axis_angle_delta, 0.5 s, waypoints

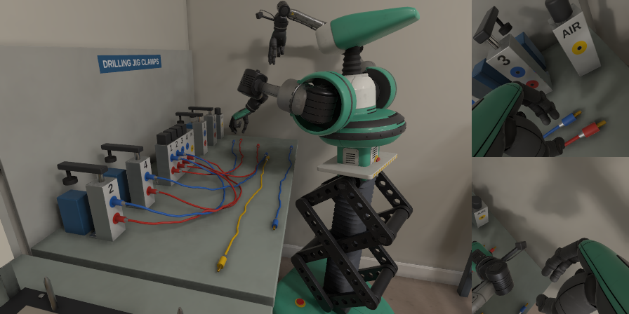R 480 -124 1278, -14 23 -96, 69 -67 -26, 25, tips 15 27 124, 24 67 125, 6 67 125, -10 40 66, -21 39 59. L 616 -35 925, 7 -6 -100, -80 -60 -2, 25, tips 15 -27 124, 24 -66 125, 6 -67 125, -10 -40 66, -21 -39 60. Base. Camera -357 1002 1310, 65 -67 -35, -72 -69 0

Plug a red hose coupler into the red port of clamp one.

right position: 0.0 0.0 0.0; gripper: 2.5; thumb: 0.0 0.0 0.0; index: 0.0 0.0 0.0; middle: 0.0 0.0 0.0; ring: 0.0 0.0 0.0; little: 0.1 0.0 -0.1
left position: 1.3 -2.9 -5.0; rotation: -0.69 -0.70 0.16 2.8; gripper: 2.5; thumb: 0.0 0.0 0.0; index: 0.0 0.0 0.0; middle: 0.0 0.0 0.0; ring: 0.0 0.0 0.0; little: 0.0 0.0 -0.1
base: 0.0 0.0 0.0
